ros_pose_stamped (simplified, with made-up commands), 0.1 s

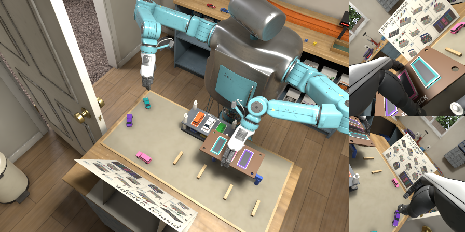R 472 -249 1111, 0 0 -100, 90 43 0, 10, tips 15 29 124, 15 65 125, 7 43 74. L 480 174 1013, 0 0 -100, -100 -9 0, 96, tips 16 16 121, 21 -113 120, 4 -109 123. Base. Camera 1009 279 1910, -48 -35 -81, -62 79 2
right_pose: {position: {x: 0.4723, y: -0.2495, z: 1.1111}, orientation: {x: -0.532, y: -0.847, z: 0.001, w: 0.000}}
right_gripper: {position: 0.0104}
right_thumb: {thumb_x: 0.0151, thumb_y: 0.0286, thumb_z: 0.1243}
right_index: {index_x: 0.0150, index_y: 0.0647, index_z: 0.1254}
right_middle: {middle_x: 0.0065, middle_y: 0.0433, middle_z: 0.0739}
left_pose: {position: {x: 0.4795, y: 0.1740, z: 1.0128}, orientation: {x: -0.740, y: 0.673, z: 0.001, w: 0.002}}
left_gripper: {position: 0.0960}
left_thumb: {thumb_x: 0.0156, thumb_y: 0.0158, thumb_z: 0.1205}
left_index: {index_x: 0.0212, index_y: -0.1133, index_z: 0.1204}
left_middle: {middle_x: 0.0043, middle_y: -0.1089, middle_z: 0.1232}
base: {forward: 0.0000, left: 0.0000, turn_left: 0.000}

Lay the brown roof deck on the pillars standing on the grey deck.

right_pose: {position: {x: 0.4723, y: -0.2495, z: 1.1113}, orientation: {x: -0.532, y: -0.847, z: 0.001, w: 0.000}}
right_gripper: {position: 0.0105}
right_thumb: {thumb_x: 0.0150, thumb_y: 0.0287, thumb_z: 0.1240}
right_index: {index_x: 0.0156, index_y: 0.0643, index_z: 0.1254}
right_middle: {middle_x: 0.0064, middle_y: 0.0435, middle_z: 0.0735}
left_pose: {position: {x: 0.4497, y: 0.1272, z: 1.0127}, orientation: {x: -0.739, y: 0.673, z: 0.002, w: 0.000}}
left_thumb: {thumb_x: 0.0149, thumb_y: 0.0100, thumb_z: 0.1218}
left_index: {index_x: 0.0198, index_y: -0.1018, index_z: 0.1243}
left_middle: {middle_x: 0.0050, middle_y: -0.1061, middle_z: 0.1239}
base: {forward: 0.0000, left: -0.0001, turn_left: 0.000}
